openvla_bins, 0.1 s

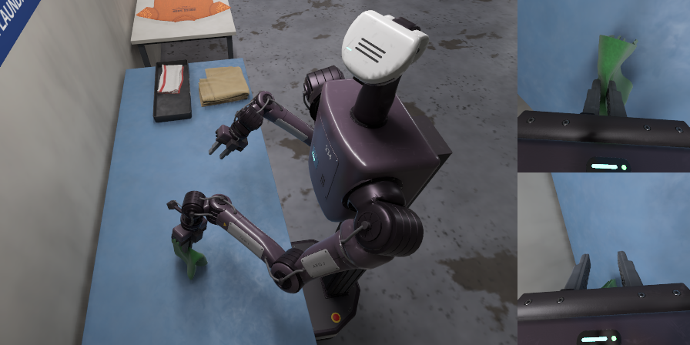R -158 -72 1111, -64 53 56, 76 31 57, 39. L -247 258 1011, -25 77 59, 60 -35 72, 9. Base. Camera 1105, 0 -60 -80

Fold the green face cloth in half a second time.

128 128 128 128 128 128 90 125 129 127 125 130 138 3 128 128 128
